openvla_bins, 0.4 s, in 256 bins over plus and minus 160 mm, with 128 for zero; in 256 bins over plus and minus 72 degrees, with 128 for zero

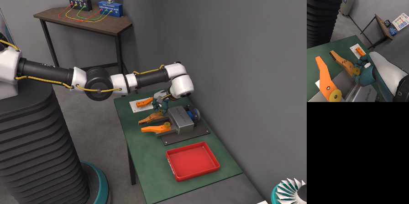R 34 44 993, -1 76 65, -64 -50 58, 18, tips 16 30 124, 24 64 125, 5 63 125, -10 43 56, -22 42 51. Base. Camera 751, 1 -76 -65

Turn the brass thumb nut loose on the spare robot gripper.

129 128 128 128 138 136 42 129 104 138 130 141 132 128 139 133 128 128 128 128 128 128 128 128 128
